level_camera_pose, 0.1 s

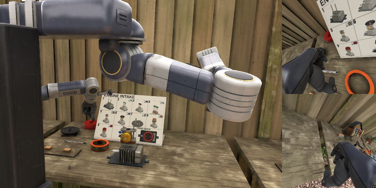R 299 220 846, 0 100 0, 71 0 70, 28, tips 16 17 107, 16 77 107, 6 43 74, -10 40 66, -22 39 60. L -263 382 1201, 0 100 -2, 34 -2 -94, 32, tips 16 -14 109, 16 -79 110, 6 -44 74, -10 -40 66, -21 -39 59. Base. Camera 533, 1 18 98, 100 -3 0
R575555462500600500571500570028t500500500i500500500m500500500r500500500l500500500 L434595550500600498534498406032t500500500i500500500m500500500r500500500l500500500 B500500500

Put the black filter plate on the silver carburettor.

R575555462500600500571500570029r500500499l500500499 L424599559500600499544499410033r500500501
